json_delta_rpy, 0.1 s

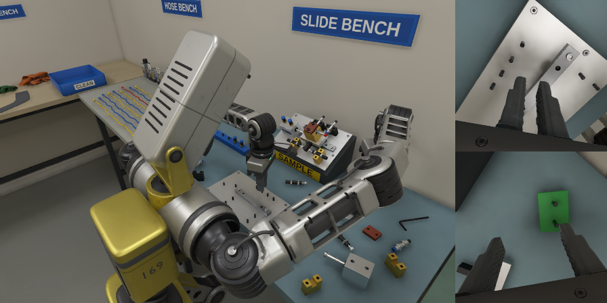R 626 -177 94, 11 14 -98, 78 -63 -1, 62. L 335 16 85, 1 0 -100, -92 -40 0, 14. Base. Camera -136 -461 659, 49 67 -55, 78 -62 -6

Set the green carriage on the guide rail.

{"right": {"position": {"x": 7.2, "y": -3.2, "z": -7.7}, "rotation": {"roll": 0.6, "pitch": -0.5, "yaw": -1.7}}, "left": {"position": {"x": 12.5, "y": 22.9, "z": 1.5}, "rotation": {"roll": 0.0, "pitch": -0.2, "yaw": 10.4}}}
